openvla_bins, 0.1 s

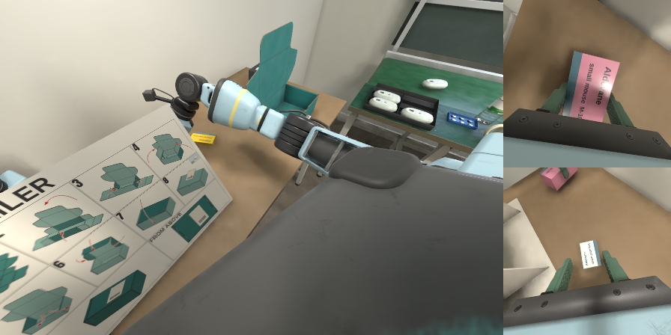R -281 -72 540, -60 69 41, -46 -71 53, 56. L -573 118 448, -20 52 83, 36 -75 56, 66. Base. Camera 466, 0 -60 -80

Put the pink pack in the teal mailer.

128 128 128 128 128 128 166 128 124 123 128 128 128 137 128 128 128
